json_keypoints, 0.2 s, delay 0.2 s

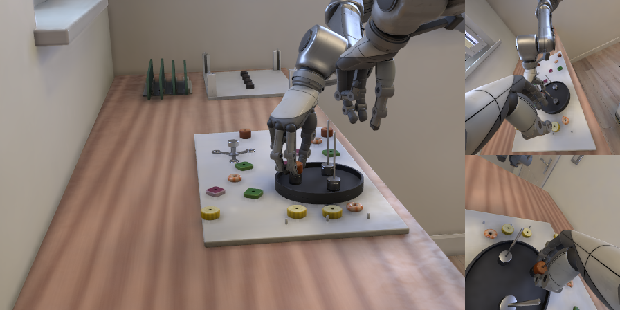R 626 -47 58, 0 -1 -100, 71 70 0, 24, tips 15 30 134, 26 70 136, 7 70 135, -11 47 60. L 535 101 189, 0 0 -100, -34 94 0, 32, tips 15 -27 134, 26 -75 135, 7 -75 135, -11 -43 71. Base. Camera 824 1085 473, -7 -94 -32, -100 8 -3
{"right": {"points": [625.8, -46.2, 178.1, 610.8, -62.4, 58.1, 641.9, -31.6, 58.1], "thumb": [15.2, 29.8, 133.6], "index": [26.0, 69.8, 135.6], "middle": [7.1, 69.8, 135.3], "ring": [-10.6, 46.9, 60.3]}, "left": {"points": [534.8, 101.3, 308.9, 526.0, 125.6, 188.8, 543.7, 76.6, 188.9], "thumb": [14.7, -26.5, 133.7], "index": [25.9, -74.5, 135.4], "middle": [7.1, -75.2, 135.1], "ring": [-10.7, -43.5, 71.0]}, "base": [0.0, 0.0, 0.000]}

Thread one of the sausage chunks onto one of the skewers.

{"right": {"points": [626.8, -46.3, 225.7, 607.7, -66.5, 105.8, 646.8, -27.7, 105.7], "thumb": [14.4, 25.3, 134.2], "index": [25.5, 75.7, 135.5], "middle": [7.1, 75.7, 135.3], "ring": [-10.6, 44.8, 68.3]}, "left": {"points": [533.3, 86.6, 308.1, 523.8, 111.6, 188.1, 542.5, 61.1, 188.2], "thumb": [14.7, -25.6, 133.7], "index": [25.9, -75.5, 135.4], "middle": [7.1, -76.2, 135.1], "ring": [-10.7, -43.8, 71.5]}}
